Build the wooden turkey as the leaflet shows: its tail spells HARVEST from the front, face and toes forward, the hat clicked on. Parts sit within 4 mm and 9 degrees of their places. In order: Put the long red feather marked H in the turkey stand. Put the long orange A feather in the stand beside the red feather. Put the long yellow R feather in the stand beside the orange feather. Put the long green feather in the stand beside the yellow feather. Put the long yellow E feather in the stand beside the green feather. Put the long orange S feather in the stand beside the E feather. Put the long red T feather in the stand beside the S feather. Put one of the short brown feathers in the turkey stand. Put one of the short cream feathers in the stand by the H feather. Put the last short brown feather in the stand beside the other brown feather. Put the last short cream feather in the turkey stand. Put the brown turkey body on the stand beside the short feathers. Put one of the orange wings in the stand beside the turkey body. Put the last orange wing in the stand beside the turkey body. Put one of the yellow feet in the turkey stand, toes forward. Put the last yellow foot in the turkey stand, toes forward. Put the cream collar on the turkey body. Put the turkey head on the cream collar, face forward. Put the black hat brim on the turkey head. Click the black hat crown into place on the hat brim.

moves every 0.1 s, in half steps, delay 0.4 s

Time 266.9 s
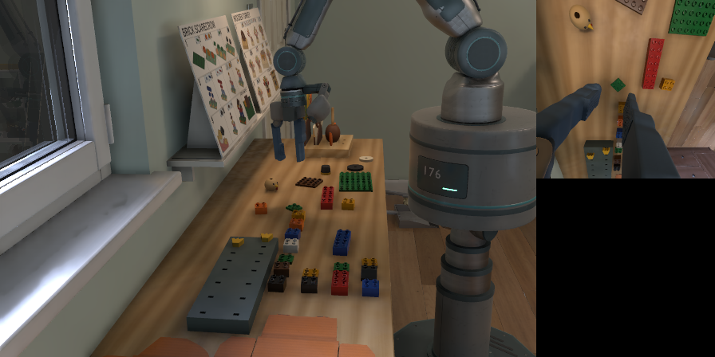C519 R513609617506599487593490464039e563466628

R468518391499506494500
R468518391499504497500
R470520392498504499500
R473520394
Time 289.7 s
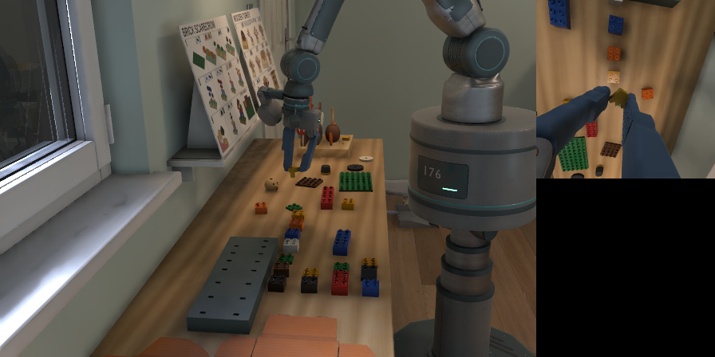C519 R511608609489599504409488540026e568463618

R540496607501524498500
R540496607504524498500
R542498608504526498500
R542498608503526499500
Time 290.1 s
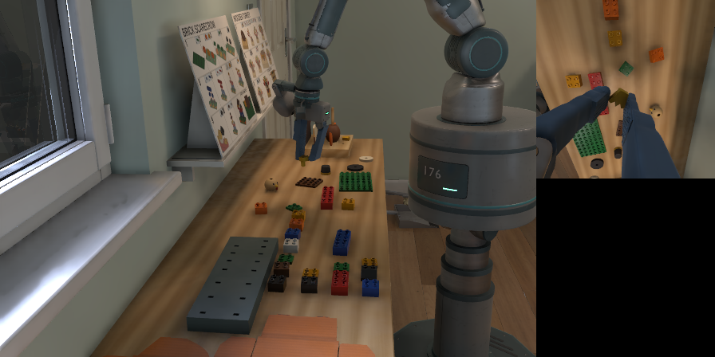C519 R519608631490599505418489556026e571459630

R541498609503524499500
R539498608503524499500
R539498608503524499500
R539498608504526500500
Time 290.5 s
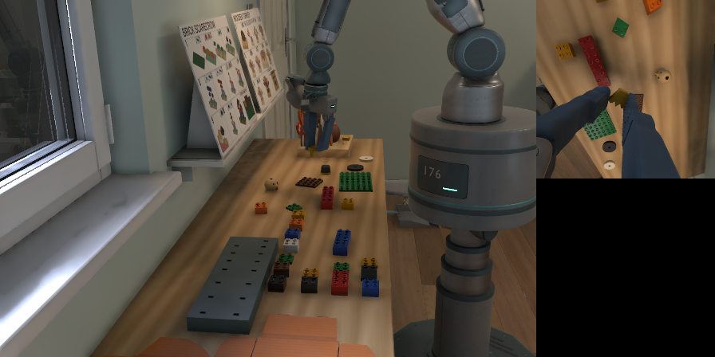C519 R528608653492599507429489570026e574458642

R541500609504526500500
R541502609503524499500
R541502609503524499500
R538502610504524500500
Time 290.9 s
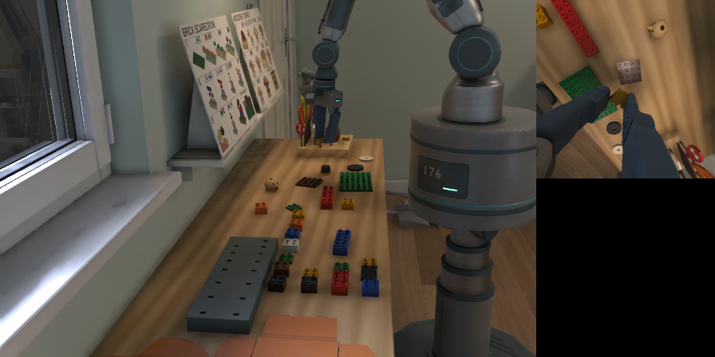C519 R536608676494599509442489581026e578458655

R539504608504526500500
R539506608504526500500
R541510609504524500500
R541512609504524500500
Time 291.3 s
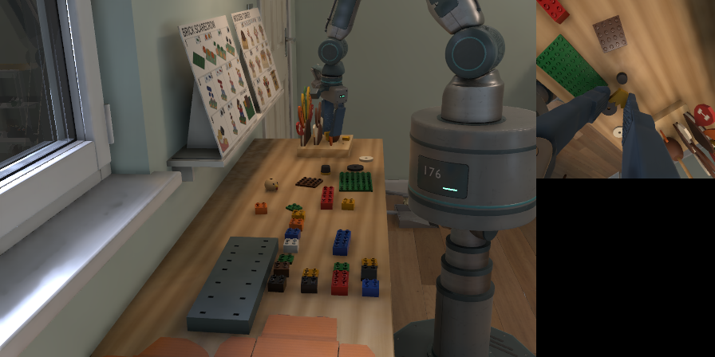C519 R544609698495599511458488590026e582460667

R539514608504524500500
R538518606504522500500
R536524602503520499500
R532530590503514499500
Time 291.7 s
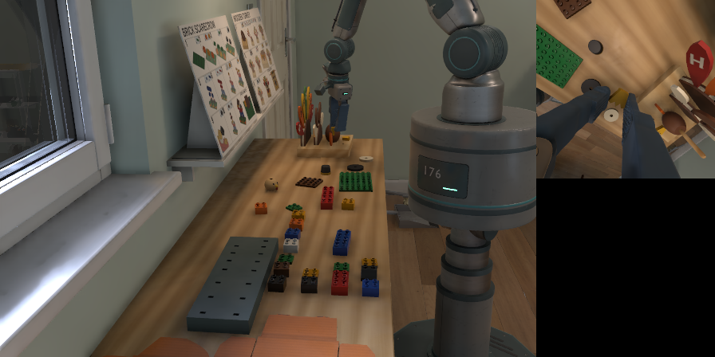C519 R552611720497599513475487596026e586465679

R527532575503508499500
R519534554
R513532536
R506526520
